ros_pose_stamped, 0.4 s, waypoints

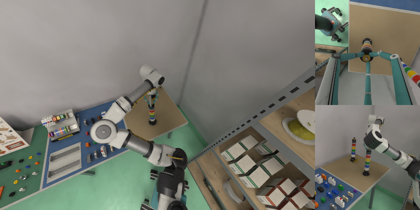R 317 -544 293, 0 0 -100, 32 -95 0, 24, tips 0 -18 197, 11 5 197, -21 15 199. Base. Head -74 53. Camera 129 -77 948, 17 -58 -80, -96 -28 0
pose: {position: {x: 0.3169, y: -0.5439, z: 0.2933}, orientation: {x: -0.987, y: -0.163, z: 0.000, w: 0.001}}
gripper: {position: 0.0243}
thumb: {thumb_x: 0.0000, thumb_y: -0.0179, thumb_z: 0.1971}
index: {index_x: 0.0114, index_y: 0.0052, index_z: 0.1970}
middle: {middle_x: -0.0207, middle_y: 0.0146, middle_z: 0.1990}
base: {forward: 0.0000, left: 0.0000, turn_left: 0.000}
head: {pan: -1.288, tilt: 0.923}

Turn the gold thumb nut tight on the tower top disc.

pose: {position: {x: 0.3176, y: -0.5429, z: 0.2898}, orientation: {x: -0.988, y: -0.157, z: -0.001, w: 0.006}}
gripper: {position: 0.0247}
thumb: {thumb_x: 0.0000, thumb_y: -0.0188, thumb_z: 0.1970}
index: {index_x: 0.0123, index_y: 0.0054, index_z: 0.1970}
middle: {middle_x: -0.0207, middle_y: 0.0154, middle_z: 0.1989}
base: {forward: 0.0002, left: -0.0001, turn_left: 0.000}
